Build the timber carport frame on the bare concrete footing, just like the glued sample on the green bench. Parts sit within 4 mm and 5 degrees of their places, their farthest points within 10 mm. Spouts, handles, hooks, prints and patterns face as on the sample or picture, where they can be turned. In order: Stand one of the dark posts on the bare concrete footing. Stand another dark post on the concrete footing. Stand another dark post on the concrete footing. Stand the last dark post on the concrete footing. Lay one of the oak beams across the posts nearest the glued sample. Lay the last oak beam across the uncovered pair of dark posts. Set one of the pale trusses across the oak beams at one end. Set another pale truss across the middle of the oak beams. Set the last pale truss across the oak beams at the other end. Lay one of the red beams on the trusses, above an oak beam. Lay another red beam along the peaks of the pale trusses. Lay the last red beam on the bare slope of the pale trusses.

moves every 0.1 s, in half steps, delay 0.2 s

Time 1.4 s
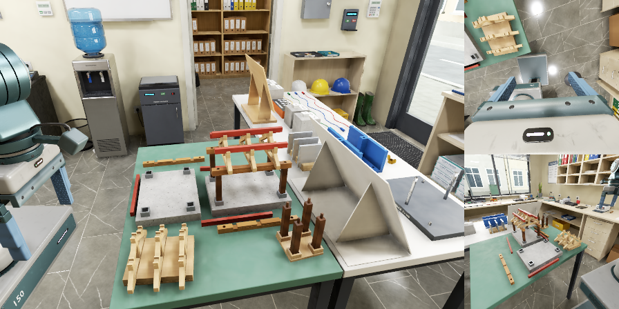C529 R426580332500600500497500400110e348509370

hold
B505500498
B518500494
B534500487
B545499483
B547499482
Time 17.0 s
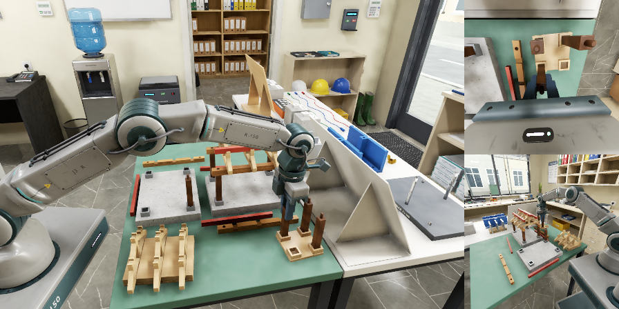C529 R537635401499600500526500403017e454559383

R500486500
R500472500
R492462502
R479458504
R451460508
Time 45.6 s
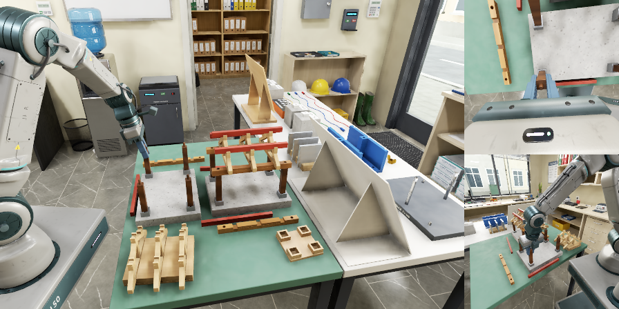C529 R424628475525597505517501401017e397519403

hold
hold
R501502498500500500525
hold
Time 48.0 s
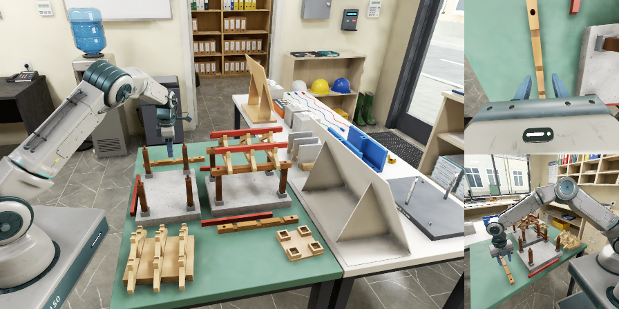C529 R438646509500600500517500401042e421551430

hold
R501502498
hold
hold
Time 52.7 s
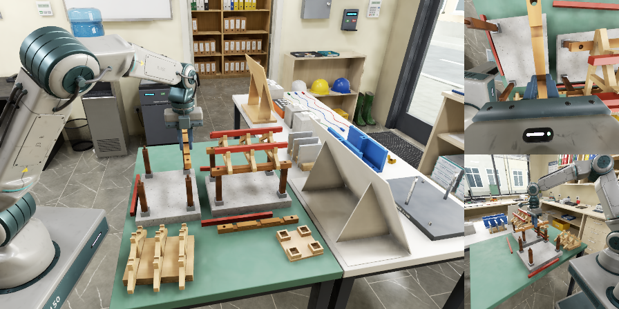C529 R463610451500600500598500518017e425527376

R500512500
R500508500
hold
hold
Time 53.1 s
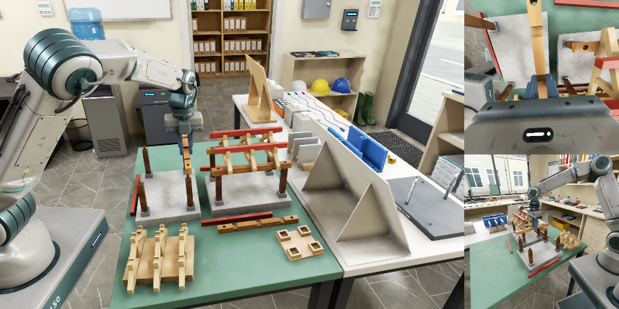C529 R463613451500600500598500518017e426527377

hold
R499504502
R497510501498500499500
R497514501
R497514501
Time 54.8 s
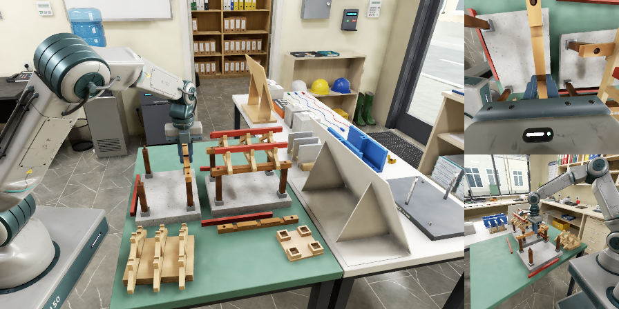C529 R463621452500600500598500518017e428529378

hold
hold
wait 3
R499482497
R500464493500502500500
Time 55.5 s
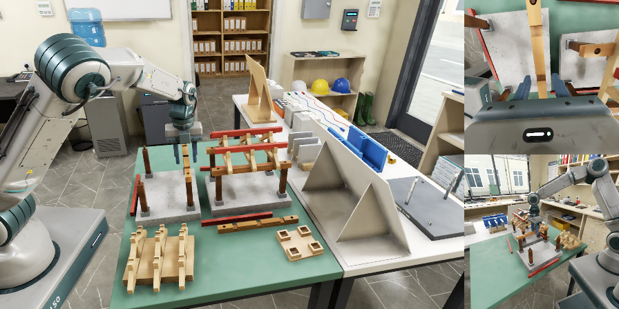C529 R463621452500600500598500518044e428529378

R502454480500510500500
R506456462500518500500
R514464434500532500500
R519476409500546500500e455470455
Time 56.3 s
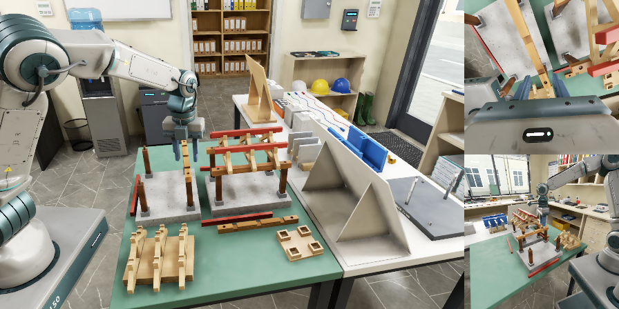C529 R467610432500600500599500484044e416521368

R566524439500560500500
R574528453500560500500
R585534467500560500500
R592540478500560500483
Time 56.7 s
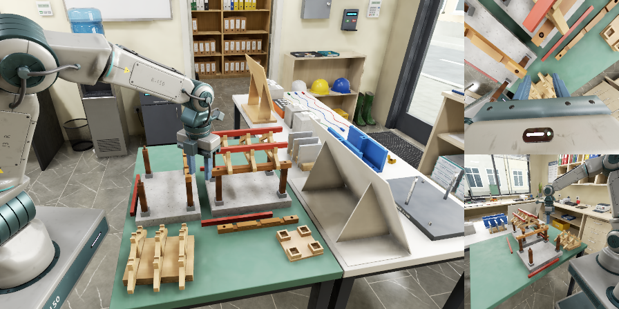C529 R479613416499600500581501442044e417521364

R596550492498556499500
R594560502498552499500
R583566509499544497500
R572570512499536497500e562566521
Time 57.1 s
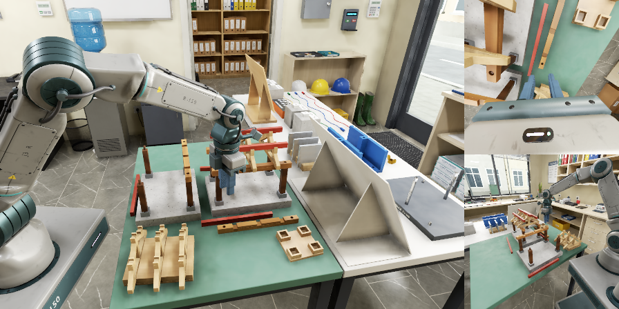C529 R498622411499600500548501412027e431531366

R553570513501526498500
R536570510501518498500
R519558507
R510546503500504500500
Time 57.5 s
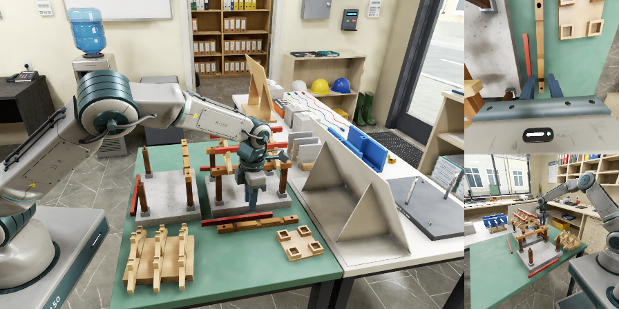C529 R514637413500600500522500402027e445545371

R503534502
R500524500
R500510500
hold
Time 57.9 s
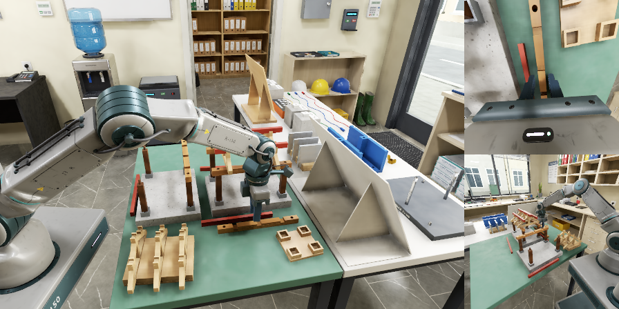C529 R517647414500600500517501401027e449551373

hold
hold
R500508500
R502518501500498500500
R502526501
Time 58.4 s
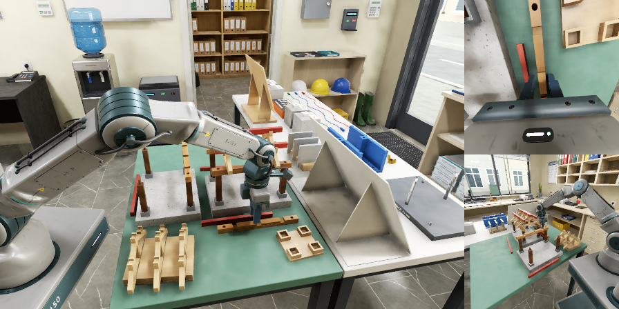C529 R517649414500600500517500401027e450552373

R500528500
R500524500
R500520500
R500514500
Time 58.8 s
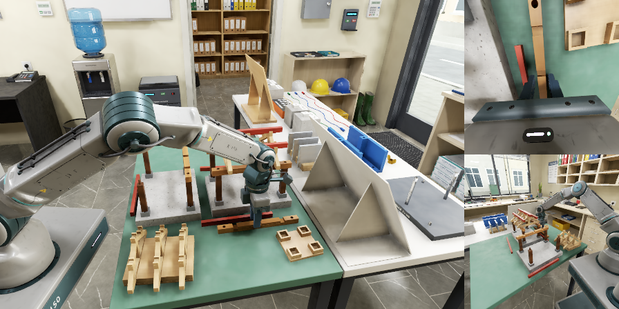C529 R517654414500600500518500402027e451554374

hold
hold
R500500500500500500473
hold
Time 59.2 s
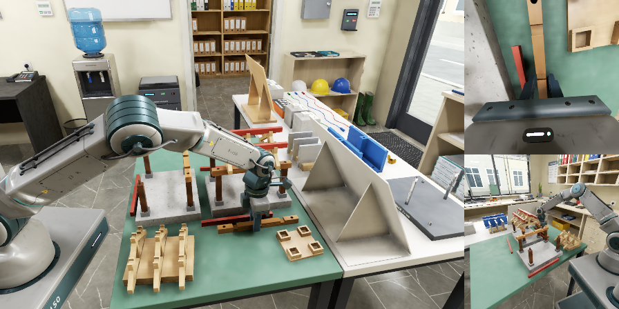C529 R517657414500600500518501402027e452556374

hold
hold
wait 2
R500486500
R500472500
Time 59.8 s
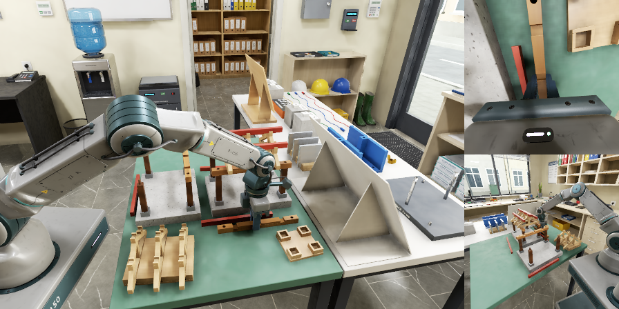C529 R517657414500600500518500402017e452556374

R498450499
R497436498500498500500
R492426493500496500500
R484426488500494500500
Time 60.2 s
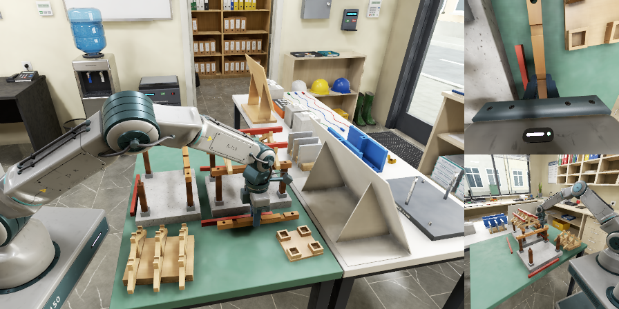C529 R517651414500600500518500402017e450553374

R472428484500492500500
R464428479500488500500e459450471
R452430471500482500500
R442434468500478500500
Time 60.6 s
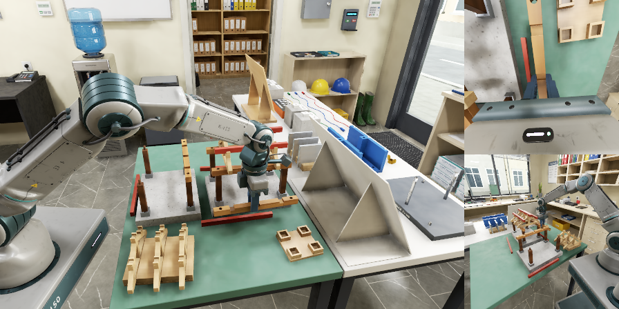C529 R514635412500600500522500402017e443543371

R429438467499474502500
R418440466499468502500
R408444467500464500500
R401448471502460501500
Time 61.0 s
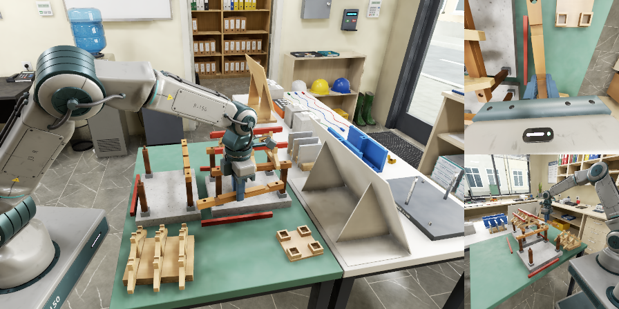C529 R501621406500600500538500407017e431531364

R395454482499454502500
R390460493499452502500
R386466512500448500500
R387470526500446500500
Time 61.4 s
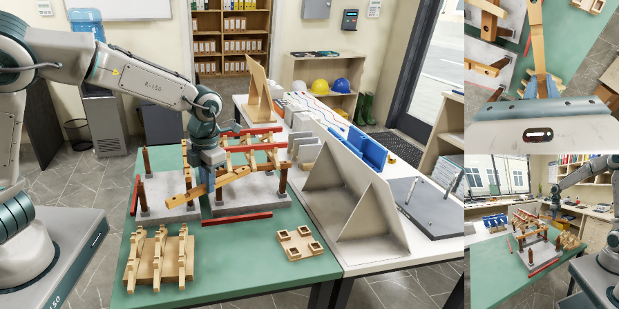C529 R480610400501600500564500423017e409518361

R392472545499444502500
R401476562499444502500
R410480577502446501500
R419484589502450501500
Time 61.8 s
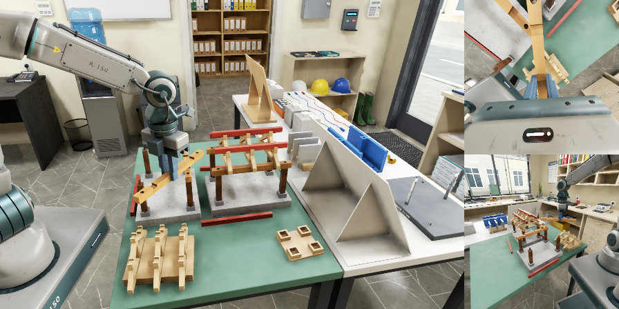C529 R456604405501600500589499453017e383510372

R429492597500454500500
R437500602502456501500
R448512599502460501500
R460522590502468501500
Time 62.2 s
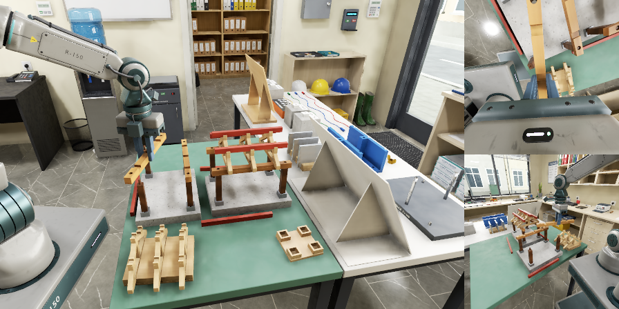C529 R438601423501600499599499490017e369510380

R474532568502478501500e608510471
R484536546502486501500
R492534525502492501500
R496530511
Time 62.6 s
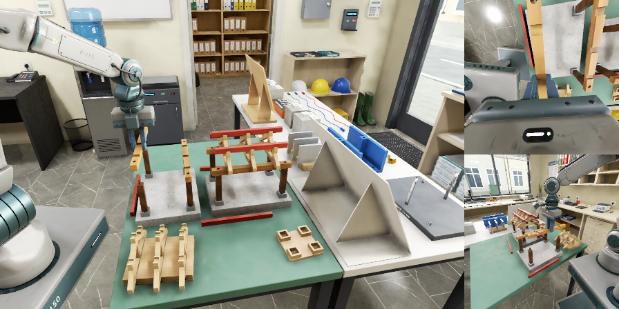C529 R429605442500600499599500514017e385511375

R499522502
R501516498
R500512500
R500508500
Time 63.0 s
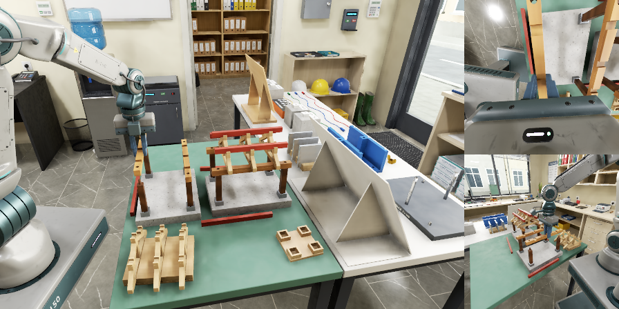C529 R428612445500600500598500518017e396513374

hold
hold
R500500500
hold
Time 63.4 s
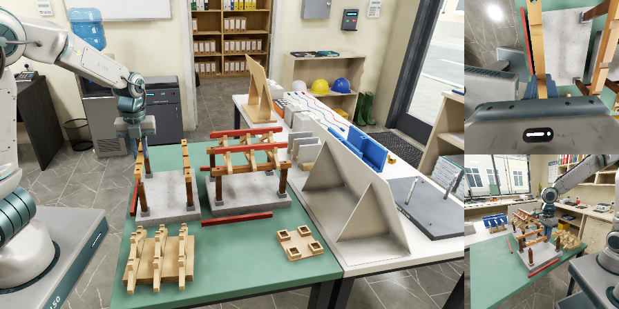C529 R428614445500600500598500518017e397513374

hold
R498504499498500499500
R498510499
R498514499498500499500
R498514499
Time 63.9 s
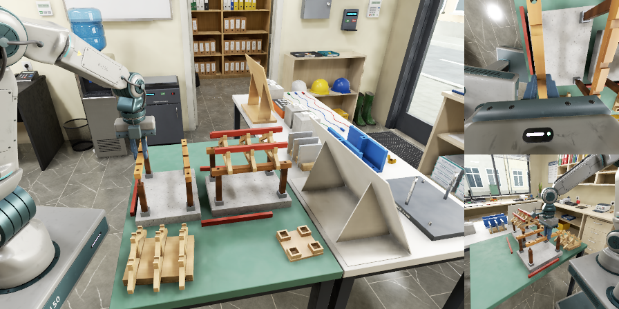C529 R428614445500600499598500518017e397513375

R499512497
R501508498
R500508500
R499510502
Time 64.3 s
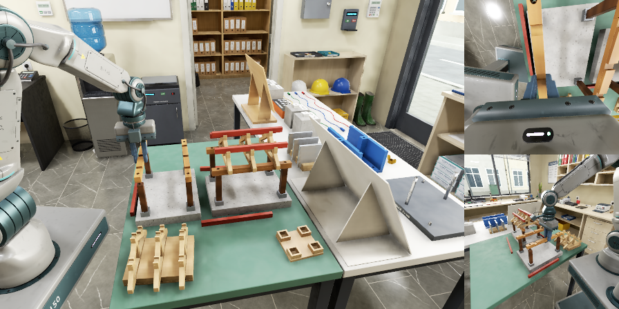C529 R428617445501600499598500517017e399514375

R500512500
R500516500
R500516500
R500512500
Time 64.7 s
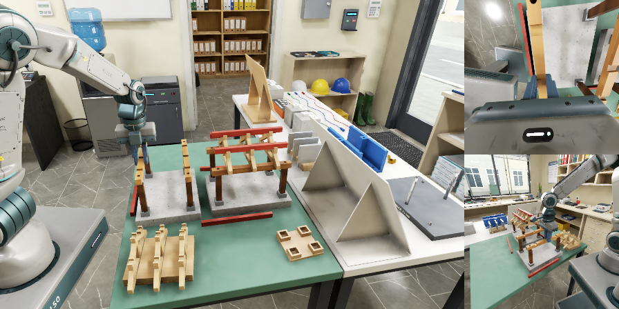C529 R428619445501600499598500517017e401514376

hold
hold
hold
R500502500499500502527
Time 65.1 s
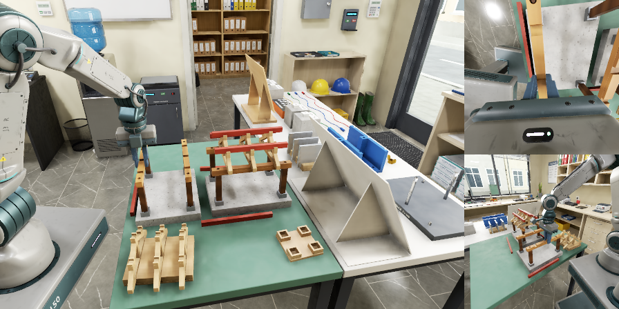C529 R428621445501600499598499518017e403515376

hold
R501500498
hold
hold
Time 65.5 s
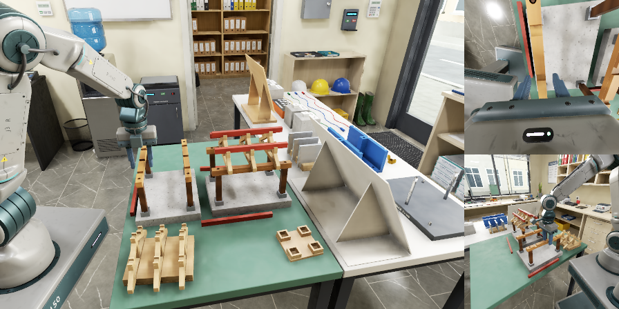C529 R428622445500600499598500517044e404515376

hold
R500484500
R500468496
R508462479
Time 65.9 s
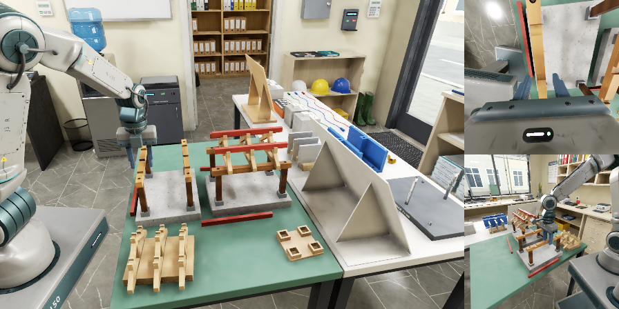C529 R428621445500600498598500517044e403515376

R517464459501502498500
R525472434
R531482412500504500500
R539494400
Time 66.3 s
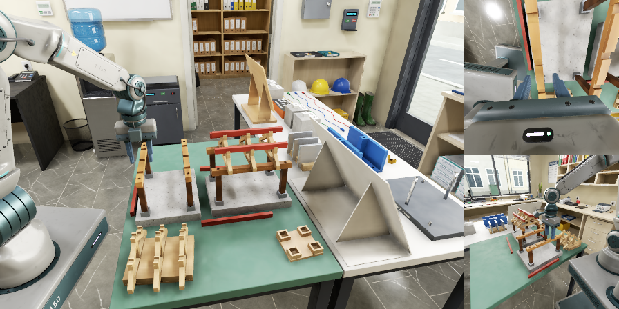C529 R430613439501600499599500517044e394512373

R541502396500504500500
R540504393500504500500
R540506393498504499494
R540510393498504499500
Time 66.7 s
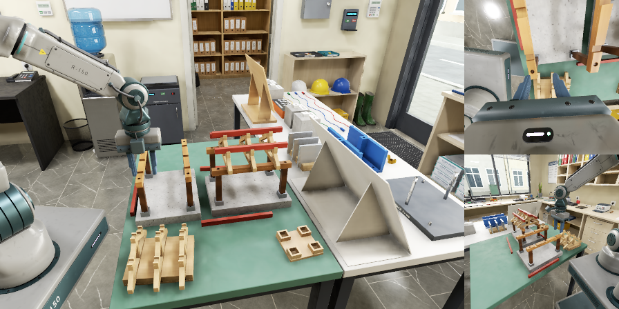C529 R438613417500600500599500513044e374510378

R540516398500504500500
R533524408500504500500
R528534421500504500500
R522542439498504499500
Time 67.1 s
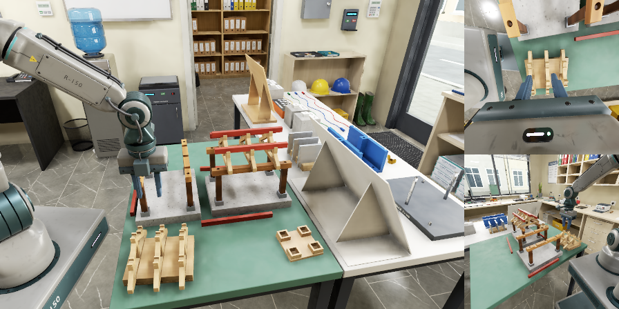C529 R447615395500600500599500510038e374510377

R519548453
R512546472
R505538487
R501528498500500500500
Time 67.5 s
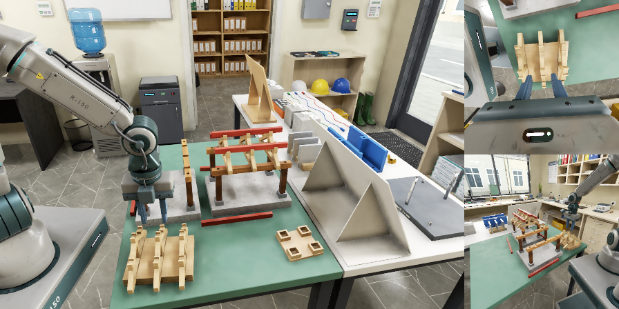C529 R451625382500600500600500508038e384510368

R500518500
R500510500
hold
hold
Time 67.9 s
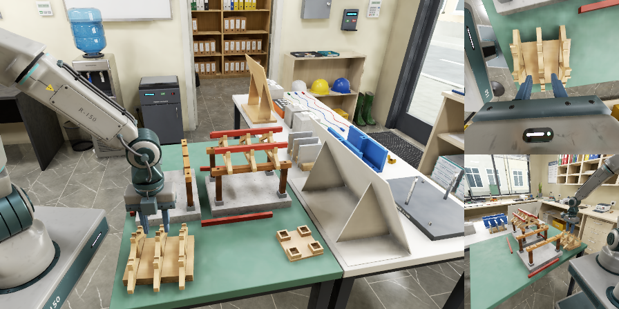C529 R452630382500600500600500508038e390512363

hold
R500506500
R498516499500502500500
R498526499
R499532502e533510475
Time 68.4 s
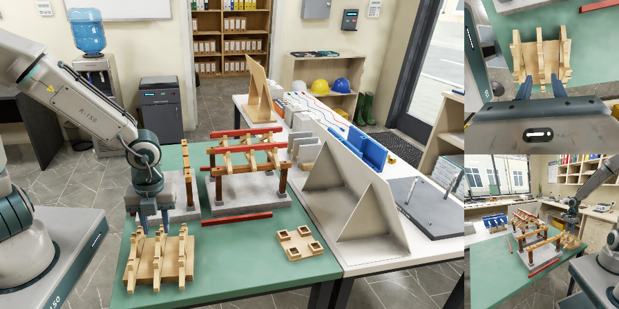C529 R452631382500600500600500508038e391512363

R499534502e535512476
R500532500
R500524500
R500518500
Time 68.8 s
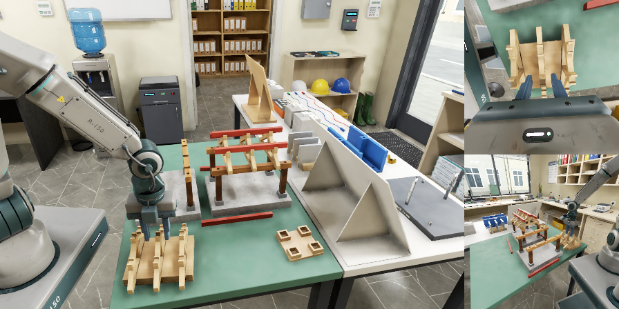C529 R451637382500600500600500507038e397514359

R500510500
R500506500
hold
hold
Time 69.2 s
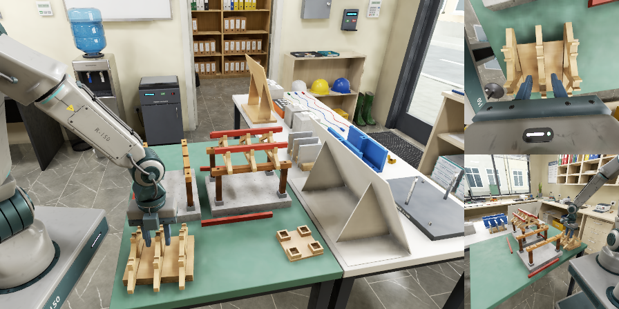C529 R451641382500600500600500507038e401515357

R500498500500500500462
hold
hold
hold
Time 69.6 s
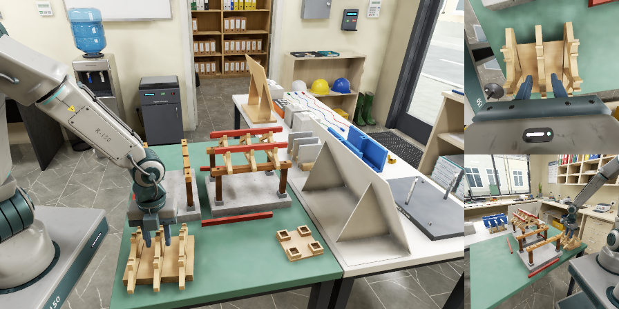C529 R451642382500600500600500507027e401515357

hold
hold
R498488499
R500472500
R499450502
